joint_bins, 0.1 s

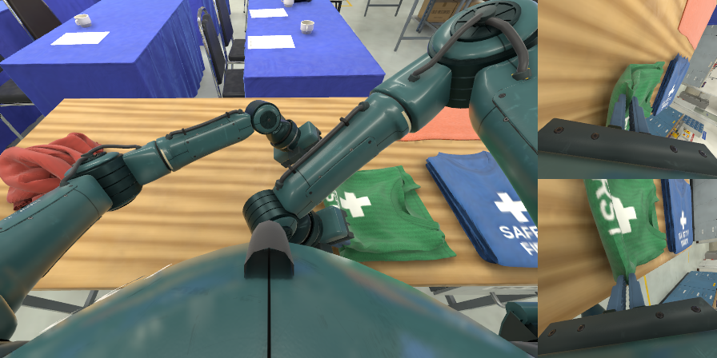R joints 99 3 -122 124 93 -101 114, 273 -143 899, 14 -68 -72, 2 -72 69, 7. L joints 61 11 -72 80 84 -56 56, 476 -133 896, 0 -71 -71, 0 -71 71, 8. Torso joints 392. Base. Head 0 52. Camera 105 0 1313, 62 0 -79, 0 -100 0

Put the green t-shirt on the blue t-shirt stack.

137 132 129 135 132 131 126 18 133 124 128 127 127 124 134 19 128 128 128 128 128 128
